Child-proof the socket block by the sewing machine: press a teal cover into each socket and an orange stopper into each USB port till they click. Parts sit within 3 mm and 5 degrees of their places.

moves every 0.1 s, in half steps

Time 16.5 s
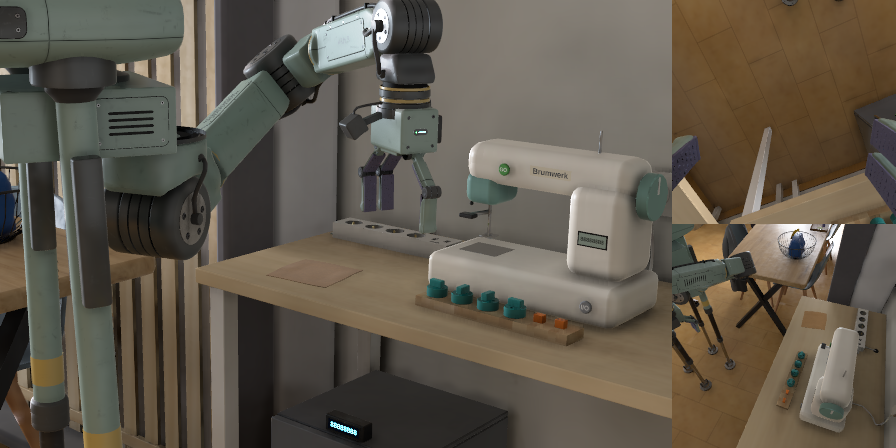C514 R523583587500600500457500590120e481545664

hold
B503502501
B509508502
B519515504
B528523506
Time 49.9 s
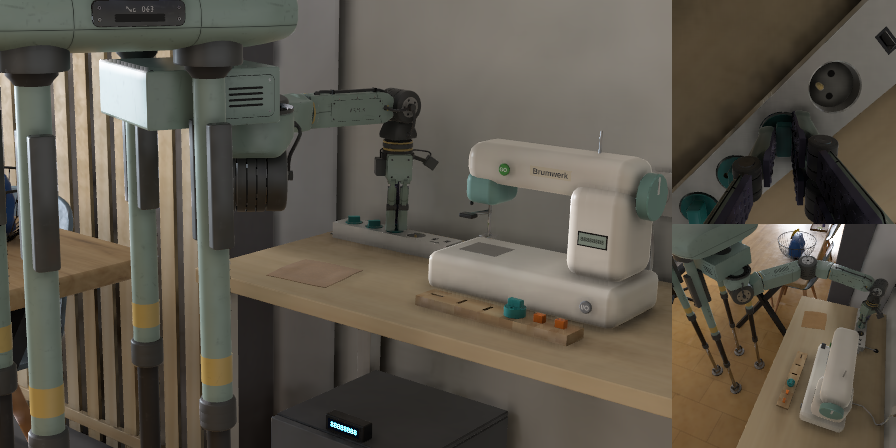C514 R534636809500600500509500400015e467574748

hold
hold
R500492500500500500512
R500476500
R495462487500508500500
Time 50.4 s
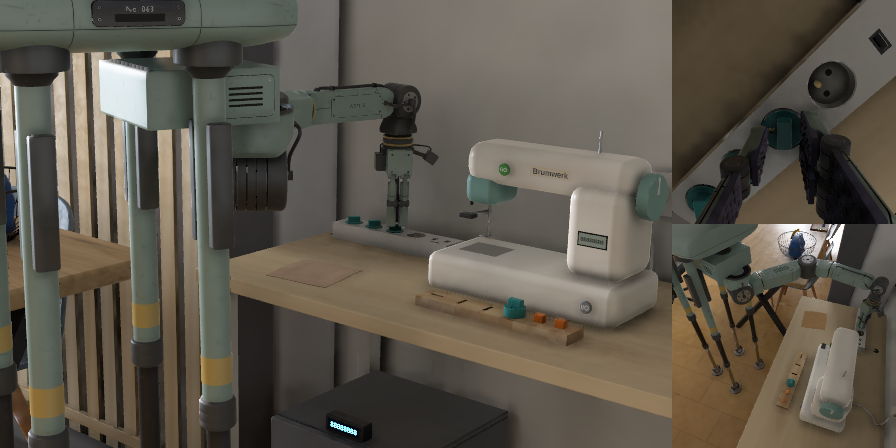C514 R534633809500600500508500400029e467573748

R486458465500522500500e458468493
R475466437500540500500
R464474409500556500500
R460486389498572501500e402484481
R461494380498582501500e409490478
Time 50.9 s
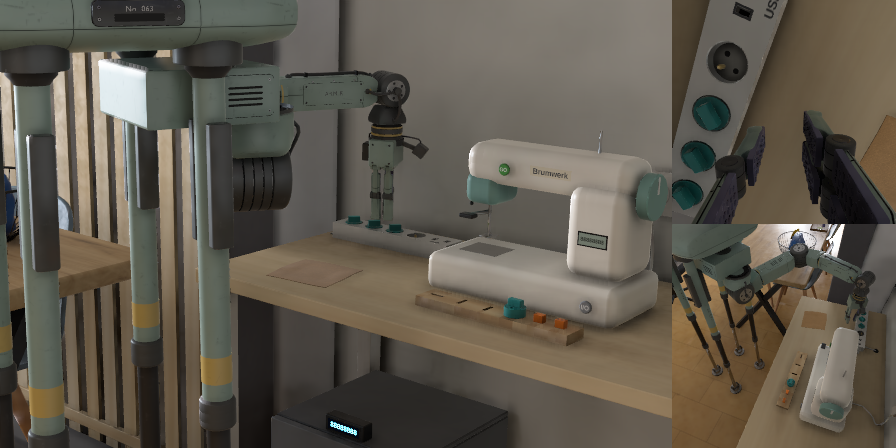C514 R526626787500600501461501408030e449567745

R466498370498594501500e419494476
R472502369498598501500e433502477
R477502367496604501500e445508481
R486502368496608501500e460510486
R495502369496610501500
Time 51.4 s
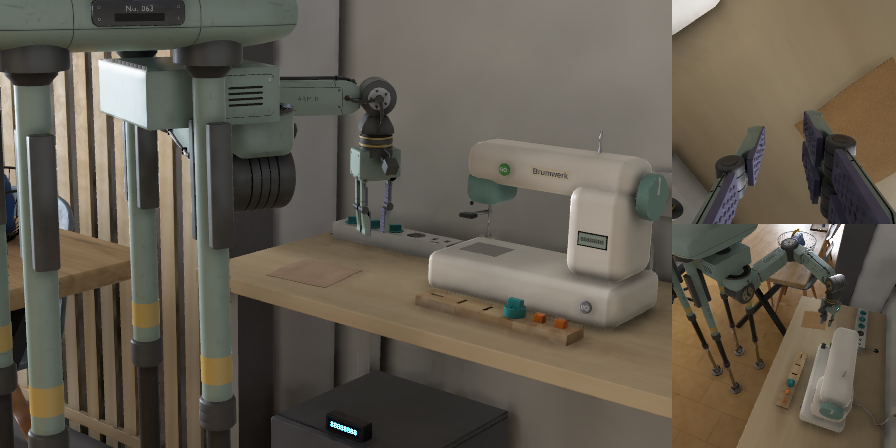C514 R521626753501600501403501474030e432567739

R506502369497612503500
R518502372499612503500e520516512
R531502376498610501500e540512519
R542502382498608501500e562510525
R555500384498612501500e590512531
